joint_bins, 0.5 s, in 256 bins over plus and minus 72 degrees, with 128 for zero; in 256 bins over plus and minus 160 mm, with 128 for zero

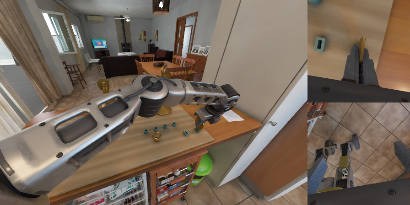R joints 121 72 -96 119 -70 106 -130, 340 -300 217, 0 0 -100, 0 -100 0, 110. L joints 96 -16 -113 41 -87 81 97, 569 -49 67, 26 22 -94, 63 -77 0, 3. Torso joints 472. Base. Head 20 31. Camera 124 31 428, 80 30 -52, 35 -94 0

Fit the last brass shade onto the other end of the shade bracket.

128 128 128 128 128 128 128 255 145 155 133 171 129 128 126 1 128 128 128 128 128 128
